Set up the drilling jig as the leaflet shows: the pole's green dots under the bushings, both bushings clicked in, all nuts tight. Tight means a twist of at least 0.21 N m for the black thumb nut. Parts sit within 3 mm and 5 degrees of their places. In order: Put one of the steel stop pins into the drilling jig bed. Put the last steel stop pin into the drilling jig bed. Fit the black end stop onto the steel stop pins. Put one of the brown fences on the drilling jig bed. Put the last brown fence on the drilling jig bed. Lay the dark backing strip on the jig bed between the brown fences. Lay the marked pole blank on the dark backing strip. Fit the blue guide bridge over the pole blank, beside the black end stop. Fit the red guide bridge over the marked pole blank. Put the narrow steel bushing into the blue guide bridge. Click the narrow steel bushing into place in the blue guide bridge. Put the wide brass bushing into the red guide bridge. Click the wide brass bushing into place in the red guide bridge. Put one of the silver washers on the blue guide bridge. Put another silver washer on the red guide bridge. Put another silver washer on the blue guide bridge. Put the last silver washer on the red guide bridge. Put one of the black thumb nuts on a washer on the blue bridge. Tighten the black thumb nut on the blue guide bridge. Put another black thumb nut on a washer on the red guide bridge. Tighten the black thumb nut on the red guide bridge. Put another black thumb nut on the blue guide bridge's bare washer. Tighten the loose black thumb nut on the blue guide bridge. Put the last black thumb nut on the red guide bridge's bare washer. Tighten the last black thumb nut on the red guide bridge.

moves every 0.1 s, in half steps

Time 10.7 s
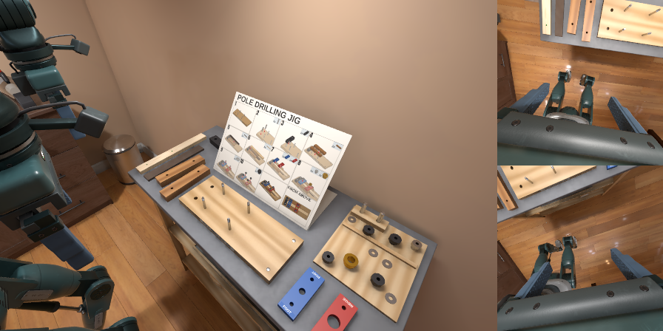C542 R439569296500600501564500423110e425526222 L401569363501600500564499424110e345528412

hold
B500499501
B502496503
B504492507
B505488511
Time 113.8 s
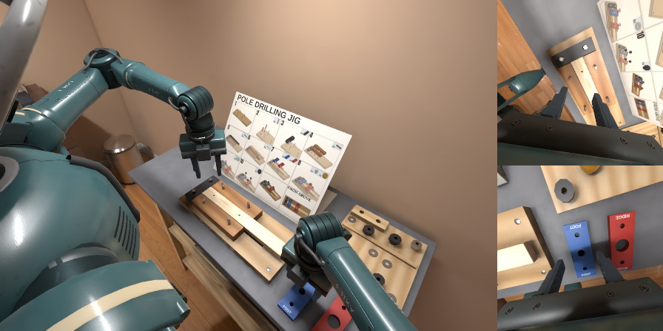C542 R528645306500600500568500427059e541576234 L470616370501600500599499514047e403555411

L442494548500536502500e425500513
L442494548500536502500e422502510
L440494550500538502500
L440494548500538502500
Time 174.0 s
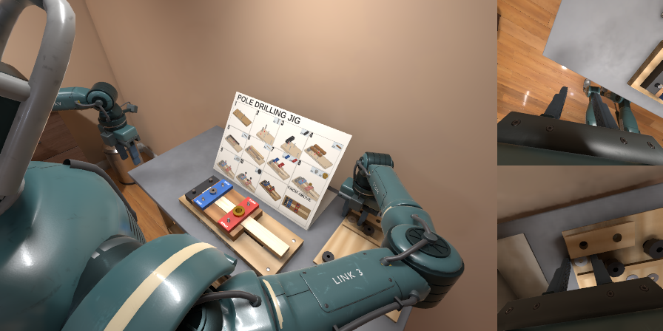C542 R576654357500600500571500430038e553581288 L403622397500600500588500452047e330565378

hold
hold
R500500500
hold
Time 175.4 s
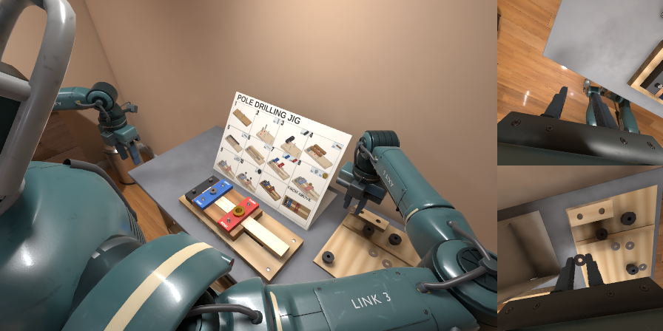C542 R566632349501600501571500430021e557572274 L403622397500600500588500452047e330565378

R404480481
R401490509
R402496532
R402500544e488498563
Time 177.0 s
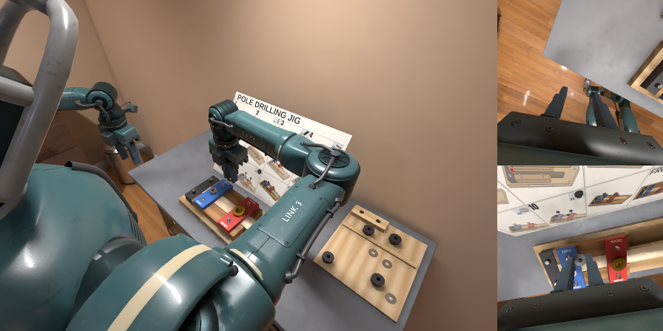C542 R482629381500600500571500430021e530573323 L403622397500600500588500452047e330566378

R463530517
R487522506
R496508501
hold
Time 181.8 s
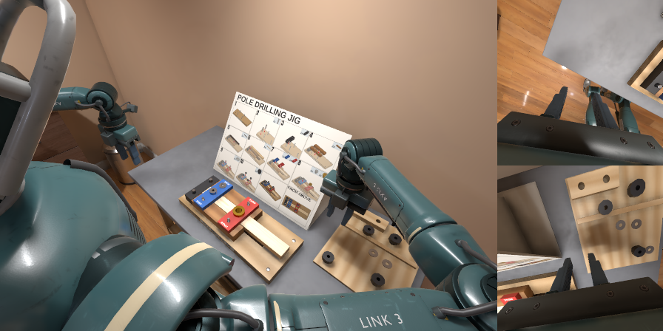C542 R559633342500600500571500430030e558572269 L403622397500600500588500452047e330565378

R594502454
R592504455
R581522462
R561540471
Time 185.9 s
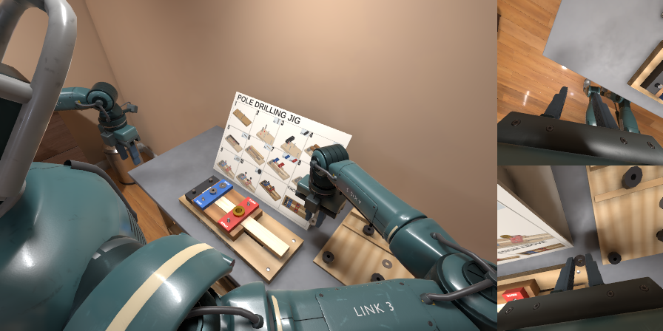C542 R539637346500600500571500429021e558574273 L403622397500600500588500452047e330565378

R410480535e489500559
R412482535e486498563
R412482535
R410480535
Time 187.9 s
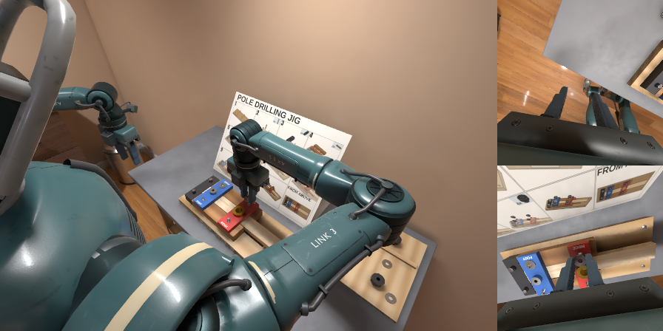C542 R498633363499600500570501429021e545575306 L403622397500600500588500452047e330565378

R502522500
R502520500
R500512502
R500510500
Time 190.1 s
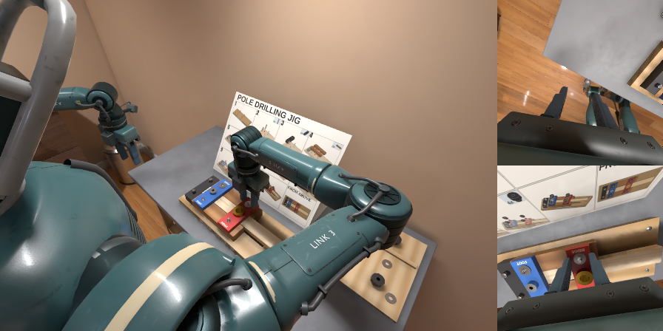C542 R498635363500600501570500429033e545577306 L403622397500600500588500452047e330565378

R539450484
R569466470
R587490461
R591510459
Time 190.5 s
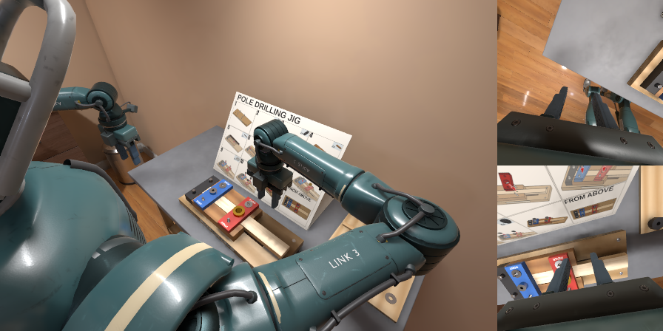C542 R514630356500600501570501429038e552573294 L403622397500600500588500452047e330565378

R593518457e528500421
R593520457500498500500e521498426
R593520459e517498428
R593520459
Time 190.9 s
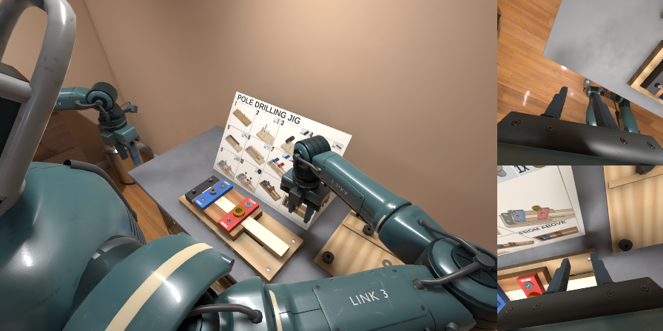C542 R535635346500600501571501430038e557573277 L403622397500600500588500452047e330565378

R595518458
R595518458
R593518459
R593520459
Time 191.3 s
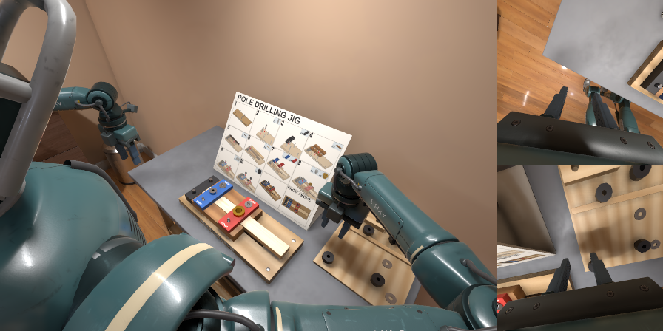C542 R556639337500600501571501430038e558574264 L403622397500600500588500452047e330565378

R595520460498500500500
R595518460
R593518459500498500500
R591518459
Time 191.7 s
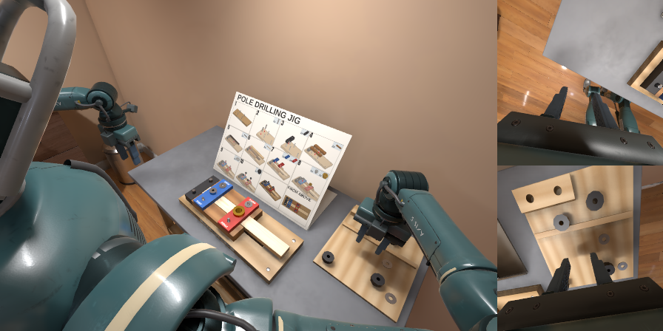C542 R577643327499600500572501430038e558574257 L403622397500600500588500452047e330565378

R574516467
R554512476
R528504490e500494500
R509500497
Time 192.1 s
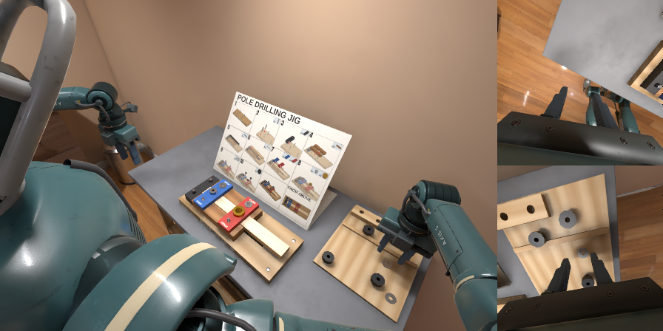C542 R587645323499600500572501430038e558574255 L403622397500600500588500452047e330565378

hold
hold
hold
R501520496
R503538490500500498500
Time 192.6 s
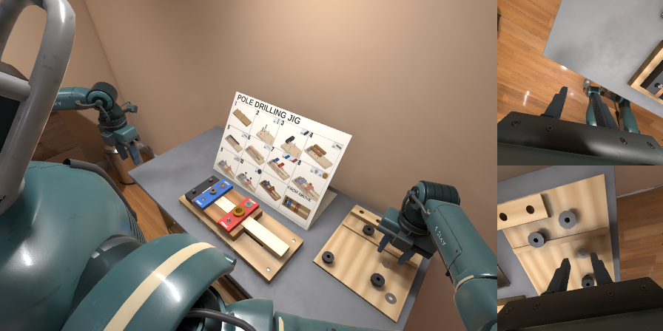C542 R587646322500600500572500430038e558575255 L403622397500600500588500452047e330565378

R503542492
R503534496
R500520500
hold
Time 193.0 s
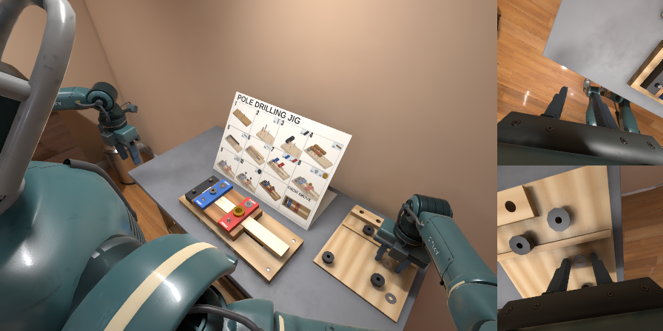C542 R587653321501600500572500430038e558577256 L403622397500600500588500452047e330565378

hold
hold
R500500500500500500462
hold
hold
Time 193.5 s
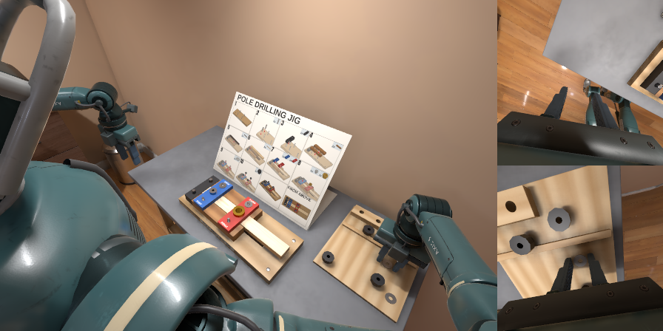C542 R587653321501600500572500430028e558577256 L403622397500600500588500452047e330565378

hold
hold
hold
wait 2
R496472501
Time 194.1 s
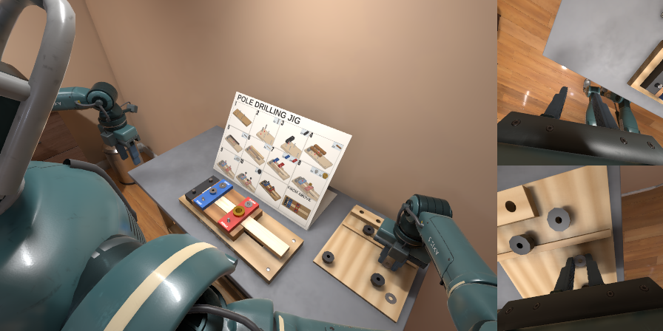C542 R587653321501600500572500430021e558577256 L403622397500600500588500452047e330565378

R487446504
R461440514
R431450526
R412466533
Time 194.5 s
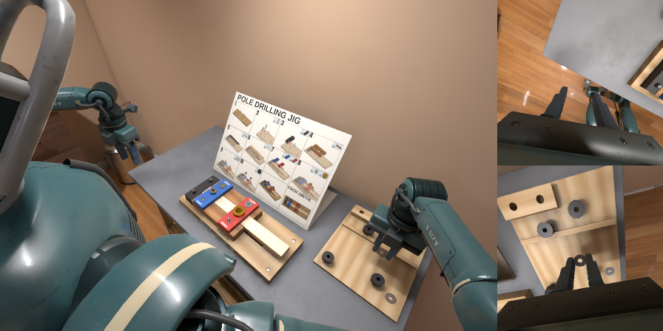C542 R579642324501600500572500430021e558574254 L403622397500600500588500452047e330565378

R404482536
R399490537
R399490539500502502500e503498535
R399490537e502496541
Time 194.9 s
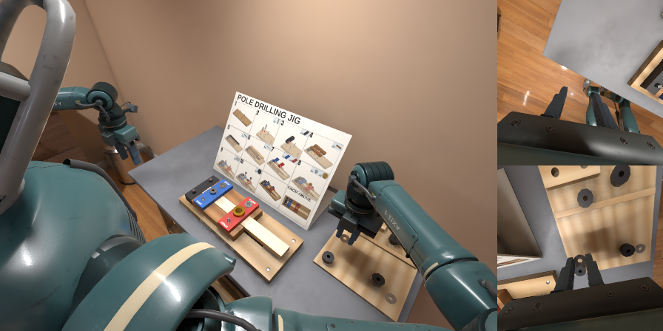C542 R557639333501600500571500430021e558574259 L403622397500600500588500452047e330565378

R402490536e501498549
R402492536
R401490538
R401488538500500500500
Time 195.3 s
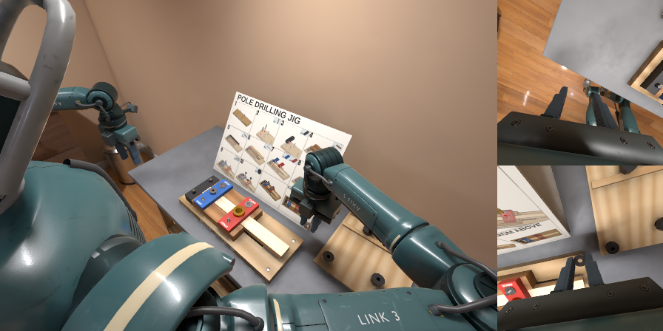C542 R535636342500600500571500429021e558574271 L403622397500600500588500452047e330565378

R401490538
R401490538
R401490538e478500580
R401490538e471498583
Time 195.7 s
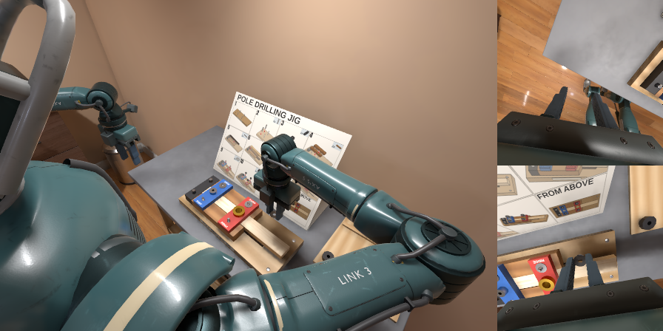C542 R515634349501600500571499429021e554575289 L403622397500600500588500452047e330565378

R401490538e463500585
R403490538e457502583
R401490538e449496583
R401490538e443496580
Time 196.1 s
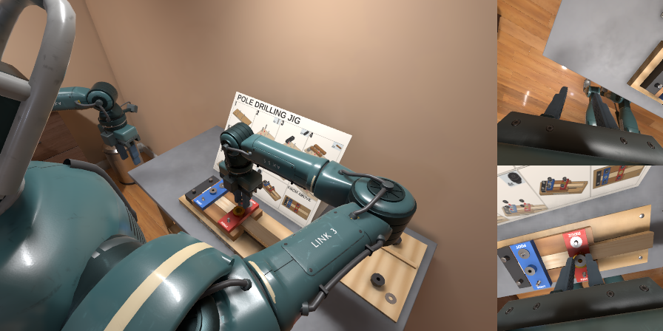C542 R490632359500600500571499429021e544574308 L403622397500600500588500452047e330565378

R401490538
R401488538
R408492537
R433510526
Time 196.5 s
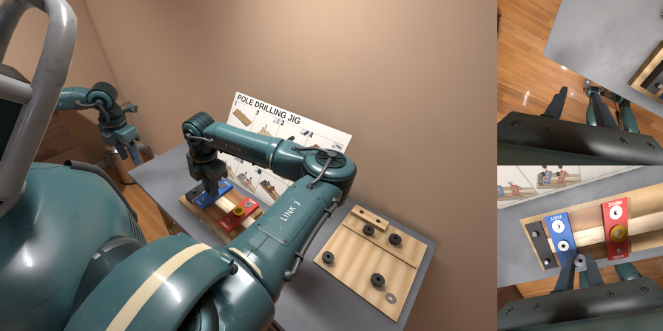C542 R471630367500600500571499429021e529574324 L403622397500600500588500452047e330565378

R461526514
R483522506
R496508501502502500500
hold
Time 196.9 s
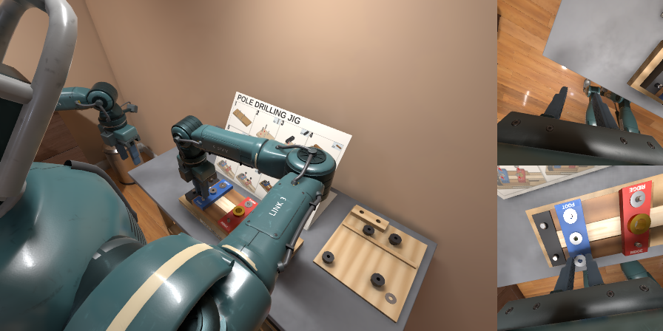C542 R463634370500600500570500429021e524576327 L403622397500600500588500452047e330565378

hold
hold
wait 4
R498508500499500504500
R498518498499500506500
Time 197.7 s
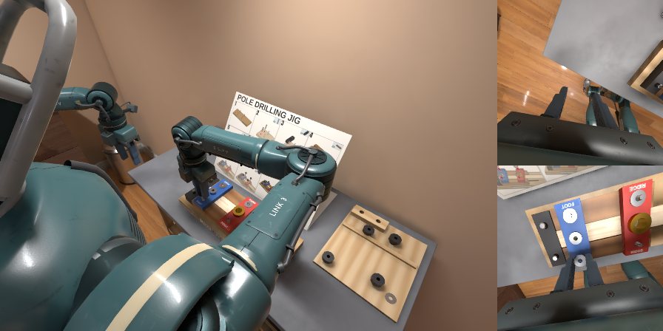C542 R463634370499600500570501429021e525577327 L403622397500600500588500452047e330565378

R498518498
R500512498
R500510500
R500508500
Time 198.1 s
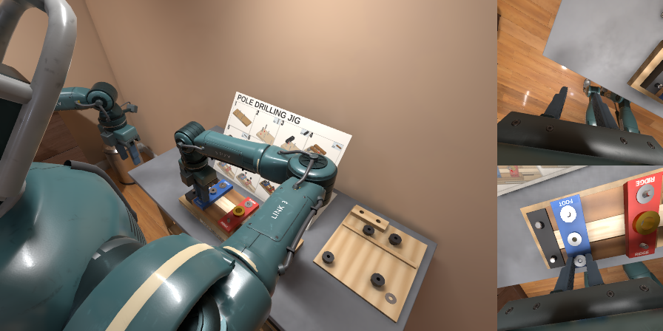C542 R463637369498600500570502429021e525579326 L403622397500600500588500452047e330565378

hold
R500502500
hold
hold
R500504500
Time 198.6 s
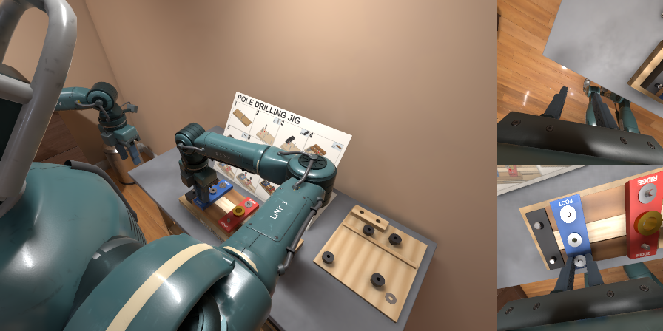C542 R463638369498600500570502429021e525579326 L403622397500600500588500452047e330565378

R500510500
hold
hold
hold
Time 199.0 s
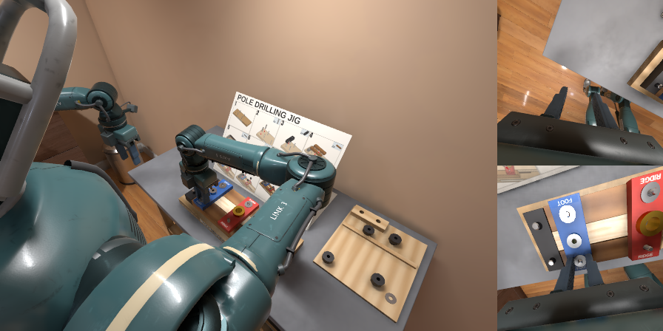C542 R463640369498600500570501429021e525580326 L403622397500600500588500452047e330565378

R500500500500500500512
hold
hold
hold
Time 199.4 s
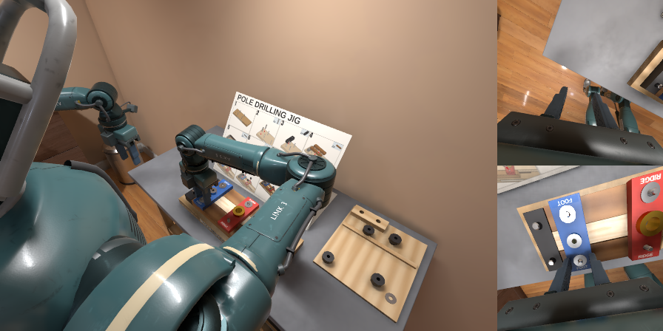C542 R463640369498600500570501429033e525580326 L403622397500600500588500452047e330565378

hold
hold
R502472498
R509446493
R537448479500508500500
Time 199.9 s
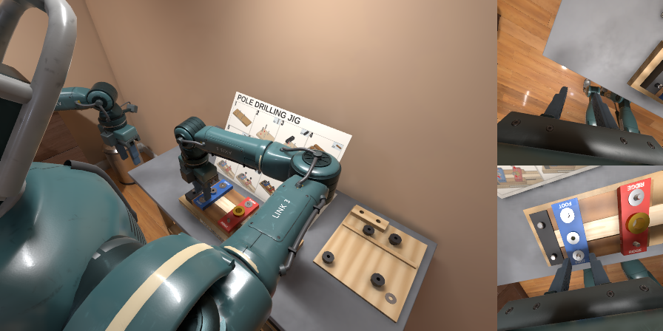C542 R464634369498600500570502429033e526577326 L403622397500600500588500452047e330565378

R566464463498518500500
R584486454498522500500
R589504449500522500500
R591514447500524500500
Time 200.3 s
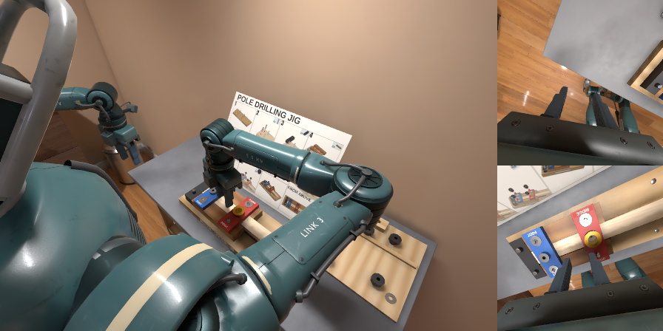C542 R481629359498600500559502419033e541575312 L403622397500600500588500452047e330565378

R591516449498524500500
R591516449498524498500
R591514449498524498500
R591514447498522500500
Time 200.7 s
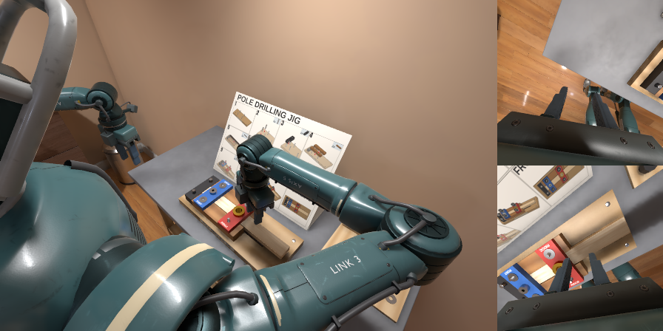C542 R504633346498600500540501409033e552576292 L403622397500600500588500452047e330565378

R591514447498522500500
R591514449500524500500
R590514451500524500500
R590514451498522498500e507490412
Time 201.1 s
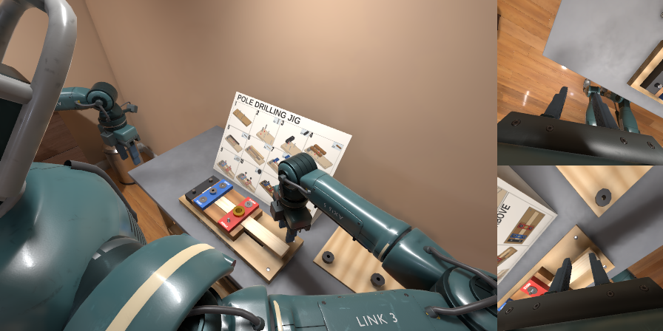C542 R524636334498600500523501403033e558576269 L403622397500600500588500452047e330565378

R591514449498522498500e503484413
R591514449500524500500
R591514449500524500500
R591514449498522498500
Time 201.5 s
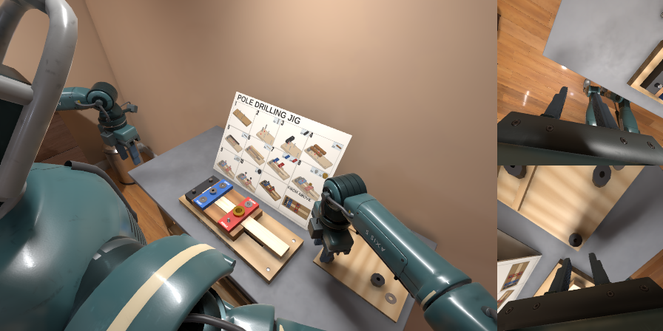C542 R544639322499600500506500400033e557573251 L403622397500600500588500452047e330566378

R590514451498522498500
R590514451500524500500
R591514449500524500500
R591514449500522498500
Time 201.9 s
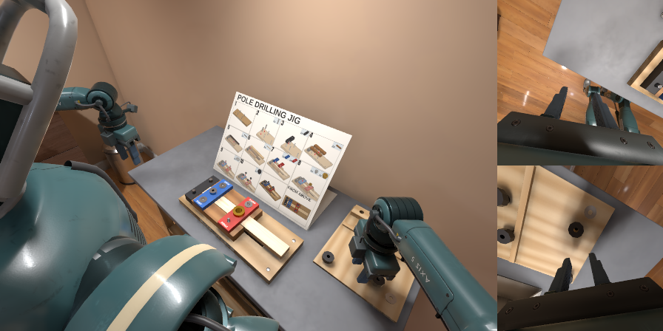C542 R565643310499600500488500401033e554572239 L403622397500600500588500452047e330566378

R588514451498522498500
R573510460498518500500
R553508472500514500500
R529504484
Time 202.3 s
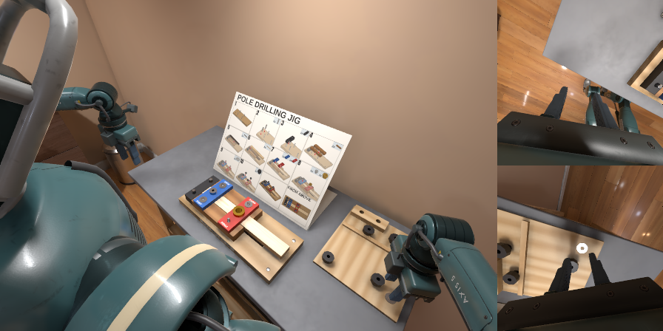C542 R579645302499600500476500403033e553572235 L403622397500600500588500452047e330566378

hold
hold
hold
hold
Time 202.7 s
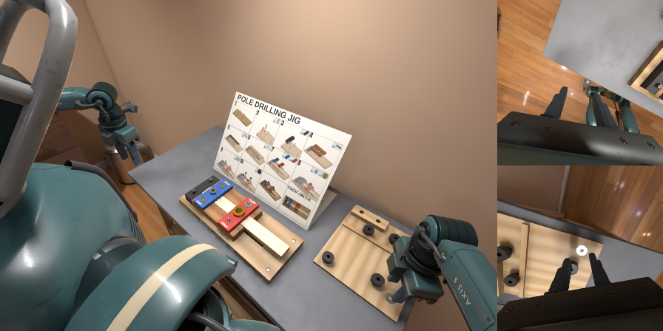C542 R579645302500600500476500403033e553572235 L403622397500600500588500452047e330566378

R501520496
R503538492500502498500
R503544492
R500536498
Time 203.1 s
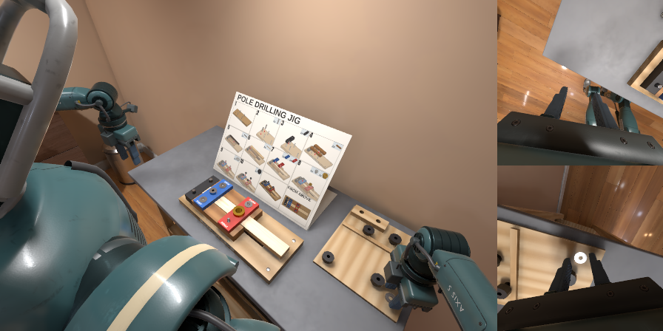C542 R580651301501600500475500403033e553573235 L403622397500600500588500452047e330566378

R498520500
R500506500
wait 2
R500502500
R500500500500500500467
hold
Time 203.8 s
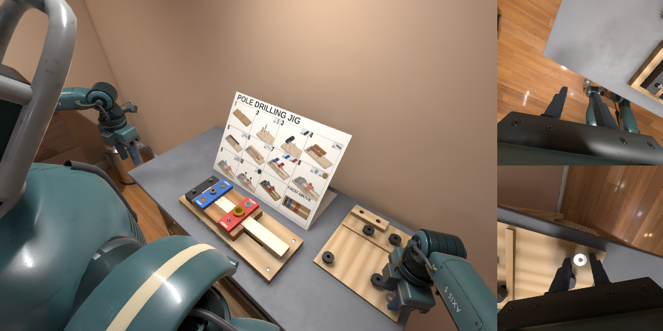C542 R580653301501600500475500403030e553573236 L403622397500600500588500452047e330566378

hold
hold
hold
hold
R498472500
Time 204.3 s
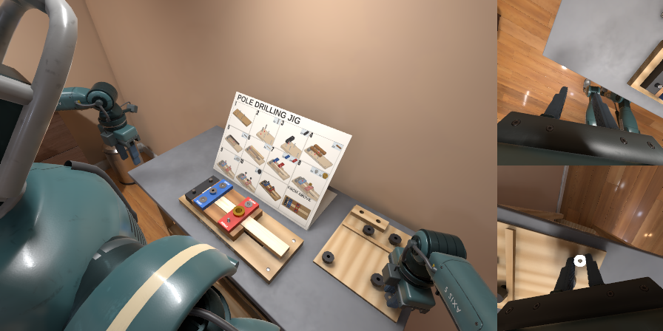C542 R580653301501600500475500403021e553573236 L403622397500600500588500452047e330566378

R489446504500498500500
R463440517500490500500
R435448531500482500500
R417464540500480500500
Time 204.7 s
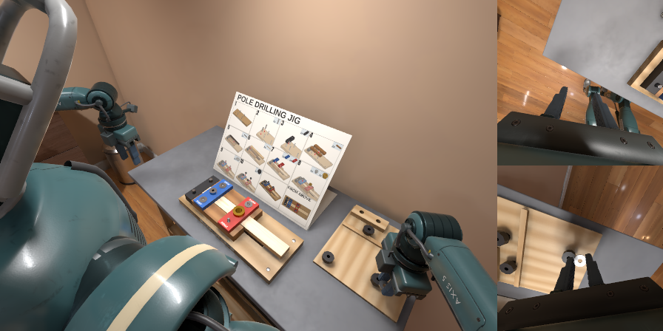C542 R574643303501600500480500402021e552571234 L403622397500600500588500452047e330566378

R408480545500478500500e512498526
R404488546500476502500e515498537
R406488545500476502500
R407488543500476500500
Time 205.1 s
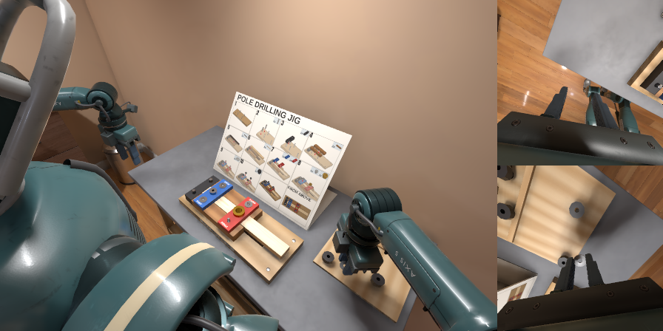C542 R551638315501600500500500400021e555571241 L403622397500600500588500452047e330565378

R404488544500476500500
R404488544500478502500
R406488546500478502500
R406488545500476500500
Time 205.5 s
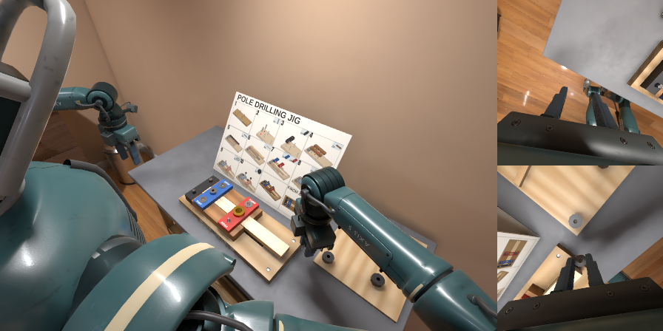C542 R532635324501600500515500401021e558574256 L403622397500600500588500452047e330565378

R406486545500476500500e502502591
R406486545500476500500
R406488546500478500500
R406488546500478502500
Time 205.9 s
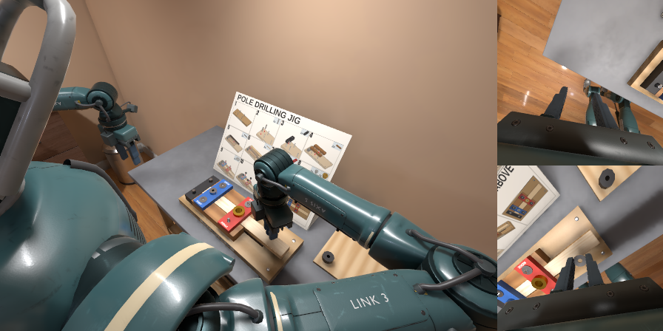C542 R511633334501600500533499406021e556575279 L403622397500600500588500452047e330565378

R406488546502476502500
R406488545502476500500
R411490543500478500500e453496598
R435508531500484500500e464498567
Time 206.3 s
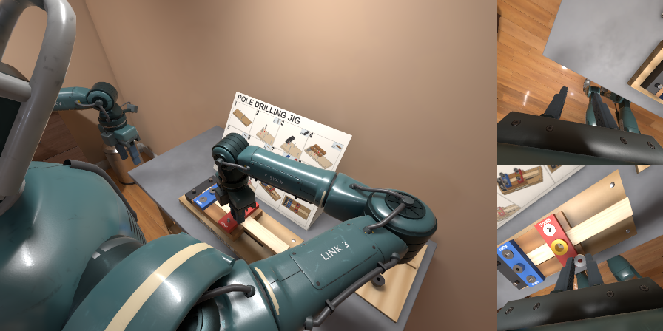C542 R488630346501600500551500414021e548575302 L403622397500600500588500452047e330565378

R463526519502490502500e477514533
R485520508502496502500e490516511
Re497502504
hold
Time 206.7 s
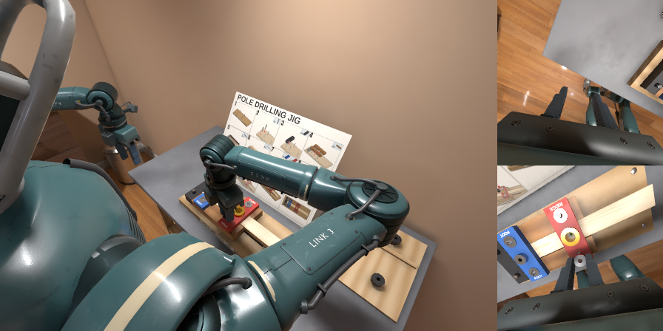C542 R483633348500600501555500416021e545577307 L403622397500600500588500452047e330565378

R500500500
hold
hold
hold
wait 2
